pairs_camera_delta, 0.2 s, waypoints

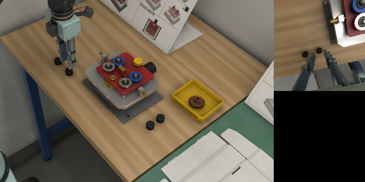R -225 -104 1227, -5 65 76, 66 59 -47, 33. Base. Camera 939, 6 -65 -75

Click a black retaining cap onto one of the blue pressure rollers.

position x=-1 y=+11 z=+12 rotation rx=+0.3 ry=+0.1 rz=+0.4 | base forward=+0 left=+0 turn_left=+0.0
